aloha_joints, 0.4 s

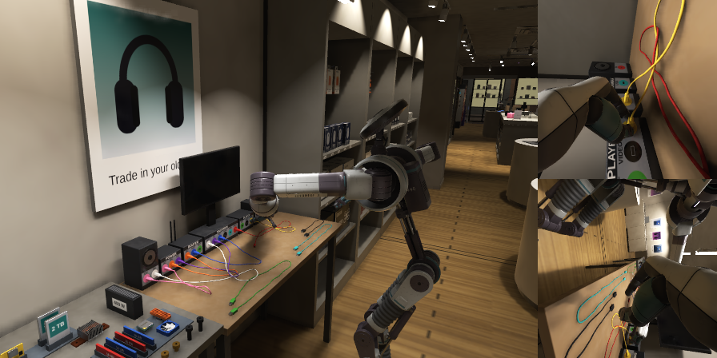R joints 98 104 -101 129 149 -47 -151, 416 -341 138, 61 44 -66, -50 86 11, 16, tips 21 33 153, 23 84 155, 9 54 92. L joints 111 29 -120 97 -15 -24 54, 828 -48 58, 80 -4 -60, -6 99 -14, 2, tips 18 -40 153, 25 -69 155, 9 -56 79. Torso joints 487. Base. Camera -318 1760 835, 49 -84 -24, -86 -50 1
[1.937, 0.511, -2.097, 1.687, -0.267, -0.424, 0.935, 0.02, 0.018, -0.040, 0.153, 0.025, -0.069, 0.155, 0.009, -0.056, 0.079, 1.705, 1.820, -1.764, 2.245, 2.596, -0.820, -2.639, 0.13, 0.021, 0.033, 0.153, 0.023, 0.084, 0.155, 0.009, 0.054, 0.092, 0.487, 0.000, 0.000, 0.000]

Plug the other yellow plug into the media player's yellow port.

[1.935, 0.516, -2.094, 1.692, -0.272, -0.420, 0.932, 0.00, 0.027, -0.084, 0.134, 0.032, -0.031, 0.134, 0.009, -0.056, 0.079, 1.705, 1.820, -1.763, 2.244, 2.596, -0.820, -2.639, 0.14, 0.021, 0.032, 0.153, 0.023, 0.084, 0.155, 0.009, 0.054, 0.093, 0.487, 0.000, 0.000, 0.000]
